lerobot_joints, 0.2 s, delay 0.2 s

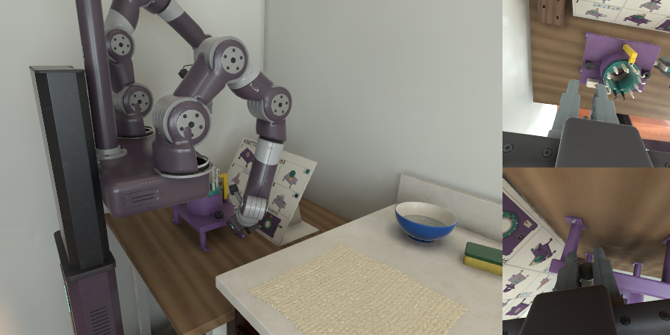R joints 3 39 77 80 118 55 -47, 300 -40 68, 24 71 -66, -93 -1 -36, 19. L joints 9 -13 27 113 0 52 -9, 332 232 402, 1 1 -100, 0 -100 -1, 19. Torso joints 818. Base. Camera -224 -871 599, 54 78 -32, 83 -56 1
{"right_j1.pos": 2.8, "right_j2.pos": 38.9, "right_j3.pos": 77.0, "right_j4.pos": 80.1, "right_j5.pos": 117.7, "right_j6.pos": 54.8, "right_j7.pos": -47.3, "right_grip.pos": 20, "left_j1.pos": 9.3, "left_j2.pos": -13.0, "left_j3.pos": 27.5, "left_j4.pos": 112.8, "left_j5.pos": -0.2, "left_j6.pos": 52.2, "left_j7.pos": -9.4, "left_grip.pos": 20, "t1.pos": 818.5, "forward.pos": 0.0, "left.pos": 0.0, "turn_left.pos": 0.0}

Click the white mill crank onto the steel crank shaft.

{"right_j1.pos": -0.9, "right_j2.pos": 38.5, "right_j3.pos": 78.9, "right_j4.pos": 77.6, "right_j5.pos": 120.2, "right_j6.pos": 55.0, "right_j7.pos": -45.7, "right_grip.pos": 0, "left_j1.pos": 9.9, "left_j2.pos": -12.7, "left_j3.pos": 27.4, "left_j4.pos": 112.8, "left_j5.pos": 0.0, "left_j6.pos": 52.0, "left_j7.pos": -10.1, "left_grip.pos": 20, "t1.pos": 818.9, "forward.pos": 0.0, "left.pos": -0.2, "turn_left.pos": 0.0}
